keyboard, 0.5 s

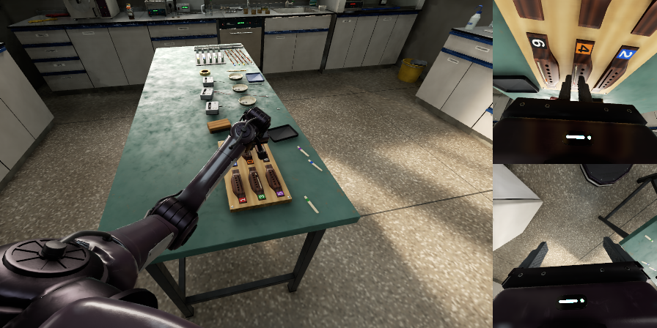R 485 279 81, 0 100 0, -87 0 49, 110. L 6 526 649, -12 87 48, -97 0 -24, 12. Camera 569, 0 69 73, 100 0 0

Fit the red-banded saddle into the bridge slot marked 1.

L> x12
